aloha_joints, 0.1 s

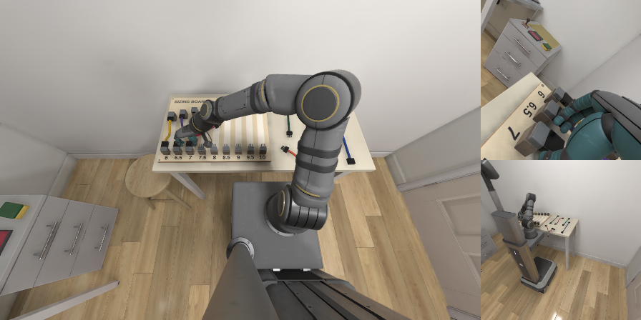R joints 9 30 57 116 24 18 -69, 319 367 857, -2 12 -99, 6 99 11, 35, tips 12 15 104, 18 64 106, 3 63 106. Torso joints 466. Base. Head 0 66. Camera -1 159 1415, 41 0 -91, 0 -100 0
[0.149, 0.529, 0.999, 2.026, 0.422, 0.306, -1.211, 0.44, 0.012, 0.015, 0.104, 0.018, 0.064, 0.106, 0.003, 0.063, 0.106, 0.466, 0.000, 0.000, 0.000, -0.001, 1.149]

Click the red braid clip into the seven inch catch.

[0.143, 0.413, 0.970, 2.056, 0.470, 0.282, -1.098, 0.44, 0.012, 0.015, 0.104, 0.018, 0.063, 0.106, 0.003, 0.063, 0.106, 0.466, 0.000, 0.000, 0.000, -0.001, 1.148]
